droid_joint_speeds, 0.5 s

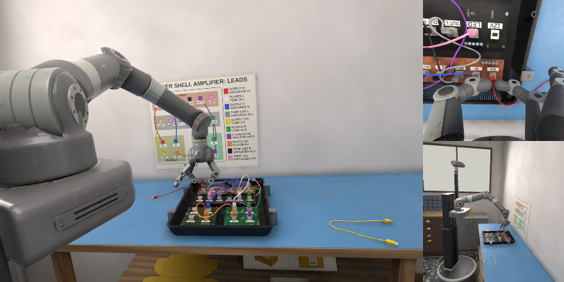R joints -38 70 -47 79 -104 -66 63, 691 119 58, -1 3 -100, -37 93 3, 4, tips 0 -15 157, 30 115 164, 0 12 159, -30 117 164. Torso joints 892. Base. Camera -128 -424 437, 85 50 -19, 49 -87 -8

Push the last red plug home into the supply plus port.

[-0.38, 0.01, -0.30, 0.18, -0.23, 0.17, 0.20, 0.91, 0.000, 0.000, 0.000, 0.000, 0.005, -0.004, 0.000, -0.001, 0.001, 0.000, 0.007, -0.006, 0.000, 0.000, 0.000, 0.000]
